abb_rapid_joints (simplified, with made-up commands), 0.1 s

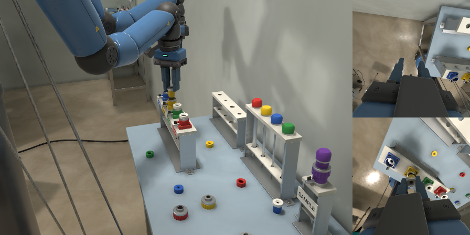R joints -46 20 83 0 -103 1, 413 129 205, 0 0 -100, 71 -70 0, 24. L joints 25 19 88 0 -108 -29, 506 411 225, 0 -1 -100, -7 -100 1, 40. Torso joints 834. Base. Camera 191 -887 584, 20 88 -43, 97 -24 -4
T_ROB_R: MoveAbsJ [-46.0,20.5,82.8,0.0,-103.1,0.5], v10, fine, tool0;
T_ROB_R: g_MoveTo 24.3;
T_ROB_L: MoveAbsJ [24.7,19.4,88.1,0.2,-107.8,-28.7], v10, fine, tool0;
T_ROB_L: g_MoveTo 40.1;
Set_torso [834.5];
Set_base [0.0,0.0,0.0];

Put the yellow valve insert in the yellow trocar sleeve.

T_ROB_R: MoveAbsJ [-46.2,20.2,80.8,-0.4,-100.7,0.6], v80, fine, tool0;
T_ROB_R: g_MoveTo 0.3;
Set_base [-0.1,0.0,0.0];
